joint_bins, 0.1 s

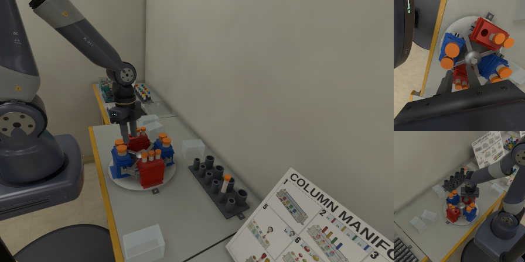R joints -6 13 124 -8 40 63, 334 11 969, 7 -9 -99, 76 64 -1, 33. Torso joints 540. Base. Camera 195 -583 1363, 50 70 -50, 85 -50 15

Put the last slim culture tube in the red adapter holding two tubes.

142 136 117 134 130 99 77 128 128 128 128
